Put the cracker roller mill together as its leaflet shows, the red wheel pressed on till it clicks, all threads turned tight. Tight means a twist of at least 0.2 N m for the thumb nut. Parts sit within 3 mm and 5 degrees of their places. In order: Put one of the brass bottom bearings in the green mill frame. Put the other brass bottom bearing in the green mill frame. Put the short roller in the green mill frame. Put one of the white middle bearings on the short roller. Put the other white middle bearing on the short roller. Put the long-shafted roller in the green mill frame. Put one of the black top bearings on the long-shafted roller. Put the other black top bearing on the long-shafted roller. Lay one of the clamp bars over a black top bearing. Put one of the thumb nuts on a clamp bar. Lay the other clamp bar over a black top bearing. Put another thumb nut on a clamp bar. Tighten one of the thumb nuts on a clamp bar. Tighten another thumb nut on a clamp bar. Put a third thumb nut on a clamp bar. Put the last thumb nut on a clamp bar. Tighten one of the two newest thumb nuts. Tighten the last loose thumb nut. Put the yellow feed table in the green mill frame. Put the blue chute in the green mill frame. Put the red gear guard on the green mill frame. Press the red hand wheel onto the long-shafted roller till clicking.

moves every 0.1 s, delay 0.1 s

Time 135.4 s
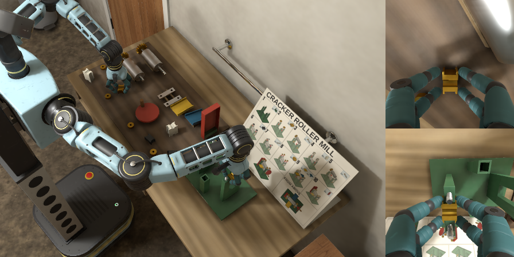C554 R535782406500600501440499580016t519483629i519516630m481516630r481483630e462734383 L418814530500600500600500500025t519520631i519479631m481479631r481521631e360720562

R499529500 Li500504500m500504500r500496500
R499526500 Lt500494498i500508498m500508498r500492498
R498520500 Lt500484493i500526489m500525489r500475489
R499514500 L498498500t500475486i500538477m500537477r500463478
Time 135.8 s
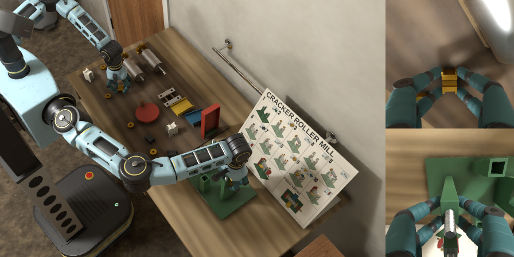C554 R535793406500600501440499580016t519483629i519516630m481516630r481483630e461735382 L418814530500600500600500500019t519517631i519482631m481482631r481518631e360720562

R499508500 L497490501t500478488i500534480m500533480r500467481
L494478502500499500500t500480490i500532482m500531482r500470483
L488464505500497500500t500481491i500531483m500531483r500471484
L481455509500495500500t500480490i500534480m500533481r500469482
